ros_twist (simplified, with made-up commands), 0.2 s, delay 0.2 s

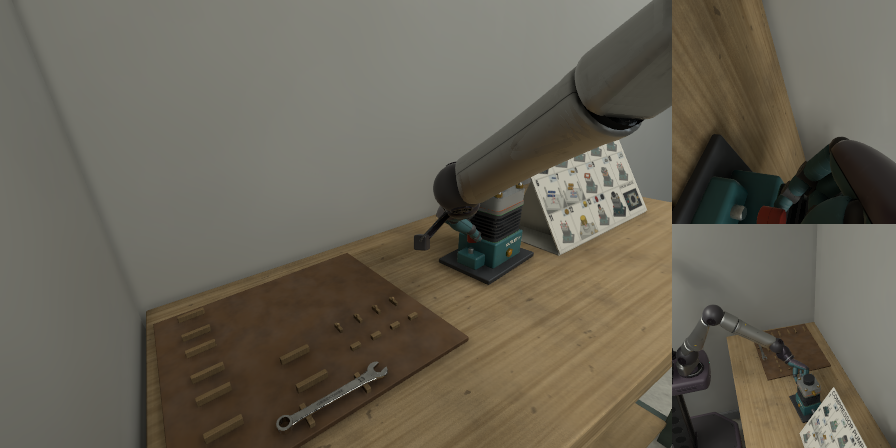R 608 -315 92, -12 -68 -72, 98 -18 1, 6, tips 15 33 124, 16 62 125, 7 45 63, -10 43 56, -22 42 51. Base. Camera 178 225 417, 82 -41 -40, -48 -87 -9

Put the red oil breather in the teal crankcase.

twist: {linear: {x: 0.000, y: 0.000, z: 0.000}, angular: {x: 0.00, y: 0.00, z: 0.00}}
gripper: {position: 0.000}
thumb: {thumb_x: 0.000, thumb_y: 0.000, thumb_z: 0.000}
index: {index_x: 0.000, index_y: 0.000, index_z: 0.000}
middle: {middle_x: 0.000, middle_y: 0.000, middle_z: 0.000}
ring: {ring_x: 0.000, ring_y: 0.000, ring_z: 0.000}
little: {little_x: 0.000, little_y: 0.000, little_z: 0.000}
cmd_vel: {linear: {x: 0.000, y: 0.000}, angular: {z: 0.00}}
